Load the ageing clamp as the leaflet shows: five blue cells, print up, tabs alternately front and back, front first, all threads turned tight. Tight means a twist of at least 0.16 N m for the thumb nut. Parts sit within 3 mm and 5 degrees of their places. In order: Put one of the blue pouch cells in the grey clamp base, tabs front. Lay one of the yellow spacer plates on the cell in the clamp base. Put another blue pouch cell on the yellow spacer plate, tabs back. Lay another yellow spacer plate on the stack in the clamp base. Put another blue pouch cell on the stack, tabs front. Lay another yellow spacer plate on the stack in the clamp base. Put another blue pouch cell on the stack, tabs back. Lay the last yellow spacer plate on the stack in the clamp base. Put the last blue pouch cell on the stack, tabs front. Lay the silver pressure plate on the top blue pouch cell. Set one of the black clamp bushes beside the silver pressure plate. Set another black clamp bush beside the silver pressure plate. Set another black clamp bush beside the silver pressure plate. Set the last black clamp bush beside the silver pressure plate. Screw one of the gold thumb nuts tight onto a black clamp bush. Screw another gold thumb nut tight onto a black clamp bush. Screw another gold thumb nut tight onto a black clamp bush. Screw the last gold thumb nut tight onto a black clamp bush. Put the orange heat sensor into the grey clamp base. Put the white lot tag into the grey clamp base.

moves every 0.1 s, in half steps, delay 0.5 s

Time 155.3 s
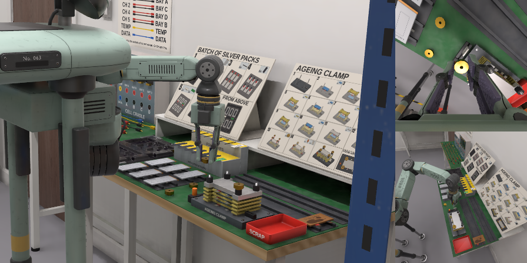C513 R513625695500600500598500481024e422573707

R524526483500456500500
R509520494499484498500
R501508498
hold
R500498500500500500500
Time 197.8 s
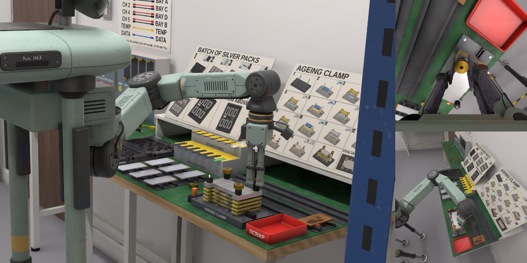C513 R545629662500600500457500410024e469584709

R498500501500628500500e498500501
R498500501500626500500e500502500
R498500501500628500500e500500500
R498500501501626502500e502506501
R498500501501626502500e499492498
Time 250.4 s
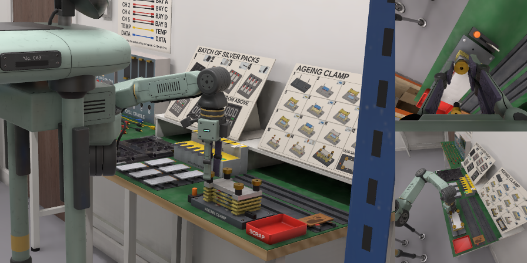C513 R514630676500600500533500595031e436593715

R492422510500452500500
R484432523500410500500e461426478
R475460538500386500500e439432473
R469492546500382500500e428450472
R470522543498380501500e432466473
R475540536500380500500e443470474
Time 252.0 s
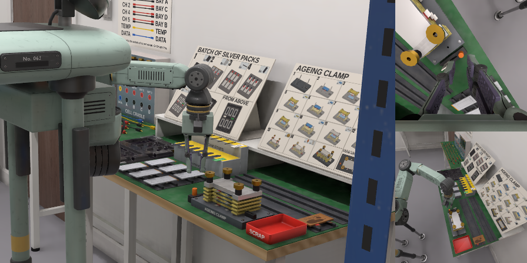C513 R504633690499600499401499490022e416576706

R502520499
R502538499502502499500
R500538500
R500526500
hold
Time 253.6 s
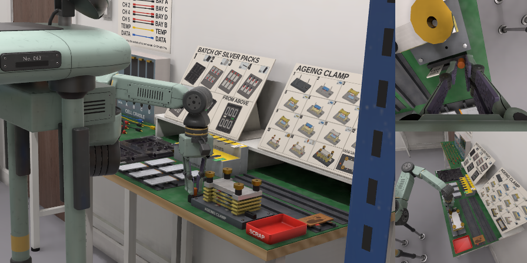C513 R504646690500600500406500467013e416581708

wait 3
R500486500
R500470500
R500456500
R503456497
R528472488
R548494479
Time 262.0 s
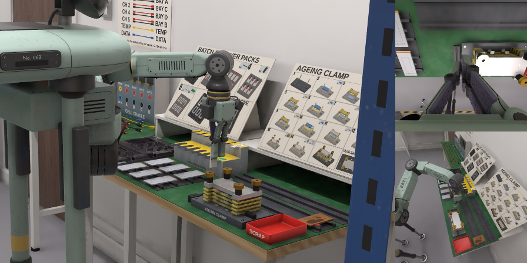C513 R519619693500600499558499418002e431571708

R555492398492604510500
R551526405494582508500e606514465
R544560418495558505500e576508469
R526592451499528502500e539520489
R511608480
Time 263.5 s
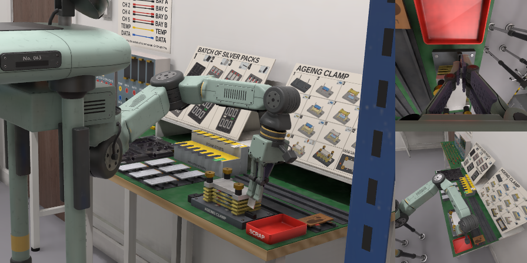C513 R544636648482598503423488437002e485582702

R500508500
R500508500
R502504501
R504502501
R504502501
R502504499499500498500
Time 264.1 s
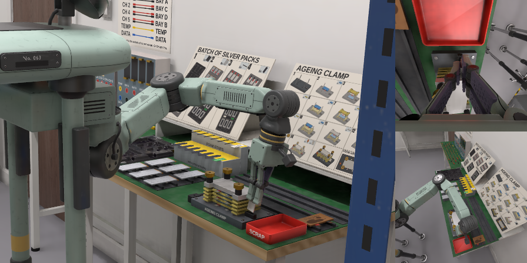C513 R544637648482598503424488437002e485583702

R500504500500500494500
R496504501499500488500
R494506502498500484500
R494508502495500483500
R494510500496500485500
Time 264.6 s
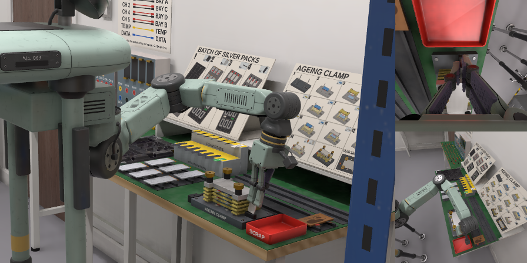C513 R544638648482598503424488437002e485583702

R494508500496500486500
R494508500499500488500
hold
hold
hold
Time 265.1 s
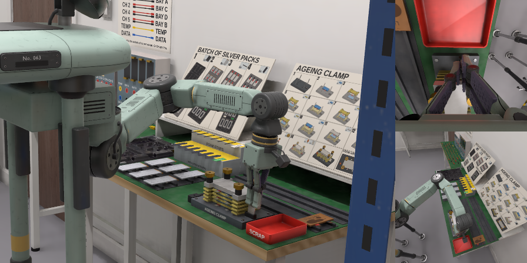C513 R543640648493600501423495437002e480585706

R500500500498500501510
R500500500500500500506
hold
hold
hold
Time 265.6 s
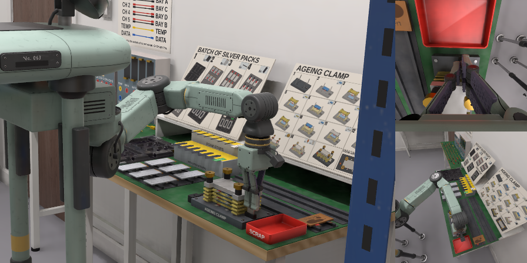C513 R542641648500600500422500437002e475586708

hold
R500474500
R499444498500500500532
R494414491
R488400478
R480396466
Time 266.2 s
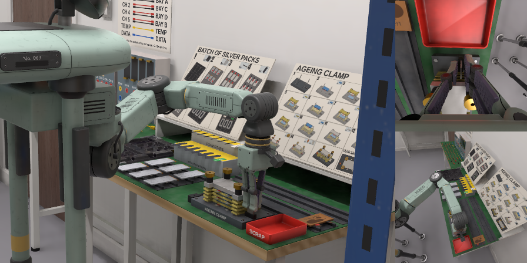C513 R542641648500600500422500437012e475586708

R476398457
R475412453
R476430457
R480460466
R485486477
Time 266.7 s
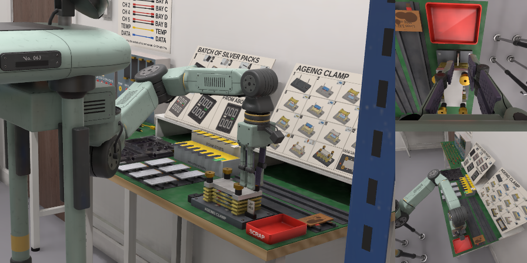C513 R540623645500600500422500437031e474578706

R492502488
hold
hold
hold
hold
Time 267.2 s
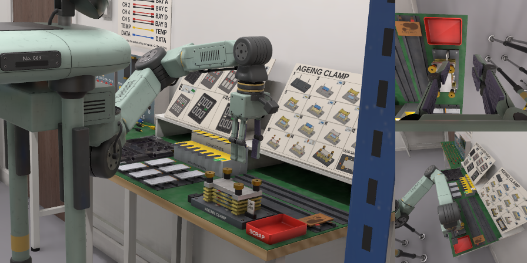C513 R535606635500600501422501437044e476567700

hold
hold
hold
hold
hold
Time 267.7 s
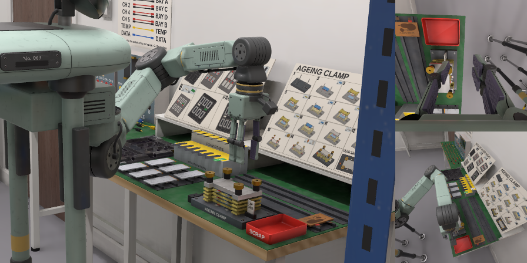C513 R534606634500600500422500437044e476566700

hold
hold
hold
hold
hold
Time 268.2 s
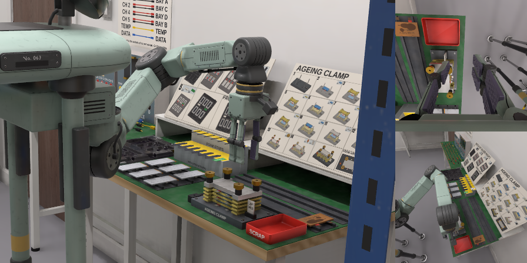C513 R534606634500600500422500437044e476566700

done
